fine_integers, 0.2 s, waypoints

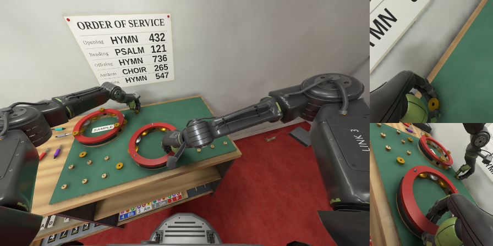R 376 53 57, 4 0 -100, 59 81 2, 21, tips 15 29 124, 23 65 125, 6 65 125, -10 43 56, -22 42 51. L 678 296 29, -1 1 -100, -99 13 1, 19, tips 15 -29 124, 24 -62 125, 6 -64 125, -10 -40 63, -21 -39 58. Base. Head 0 46. Camera 104 2 516, 70 0 -72, 0 -100 0
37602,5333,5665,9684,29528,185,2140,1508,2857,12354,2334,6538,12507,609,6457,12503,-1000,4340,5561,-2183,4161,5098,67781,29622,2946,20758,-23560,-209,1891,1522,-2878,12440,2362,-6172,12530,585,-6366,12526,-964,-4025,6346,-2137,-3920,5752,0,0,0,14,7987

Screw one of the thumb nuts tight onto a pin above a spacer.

37615,5315,5656,9665,29532,177,649,1476,4567,11843,2252,5730,12293,554,5599,12090,-1013,4370,5538,-2128,4116,5133,67801,29617,3184,20758,-23559,-204,371,1522,-3678,12240,2310,-5784,12406,559,-5902,12342,-964,-4025,6046,-2037,-4020,5452,-5,5,0,9,7987
